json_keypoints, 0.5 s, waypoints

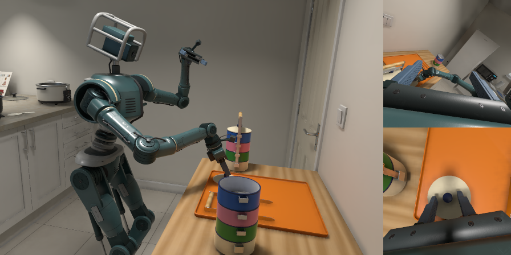R 583 -61 56, 43 16 -89, 35 -93 0, 45. L 362 207 532, 45 -89 -13, -81 -46 37, 110. Base. Camera 669 -1280 544, -20 95 -24, 98 21 5
{"right": {"points": [531.6, -80.3, 162.3, 571.2, -30.3, 55.6, 594.4, -91.5, 55.6]}, "left": {"points": [308.3, 313.0, 546.8, 309.2, 176.9, 555.5, 414.4, 236.6, 507.9]}, "base": [0.0, 0.0, 0.000]}

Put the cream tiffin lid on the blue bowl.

{"right": {"points": [530.8, -80.0, 147.2, 570.6, -29.9, 40.5, 593.8, -91.1, 40.6]}, "base": [0.2, -0.1, 0.000]}
